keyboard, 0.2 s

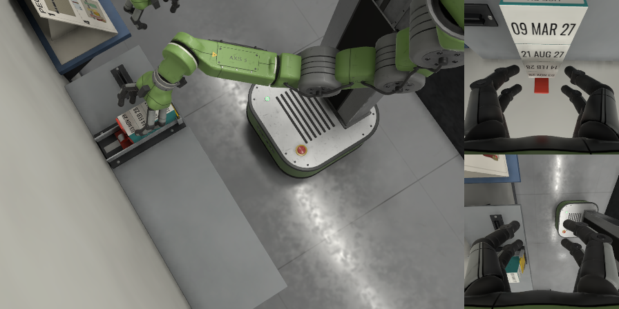R -197 1177 619, 3 100 1, 85 -3 52, 69, tips 18 -43 147, 18 43 147, -18 43 147, -18 -43 147. L -241 1209 350, -55 76 -34, 52 0 -86, 72, tips 19 44 146, 18 -44 146, -18 -43 146, -18 44 146. Base. Camera 1343, 0 98 20, 100 0 0

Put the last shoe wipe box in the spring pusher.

L> d32 r23 w17 z2
